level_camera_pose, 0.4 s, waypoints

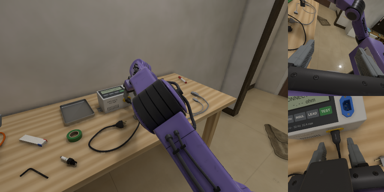R -75 368 667, -29 84 46, 85 0 53, 50. L -310 181 191, 91 28 29, 37 -29 -88, 94. Camera 475, 0 49 87, 100 0 0
R481592417471584546585500553050 L423545298591528529537471412094

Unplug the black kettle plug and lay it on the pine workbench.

R478604422470584545584500555046
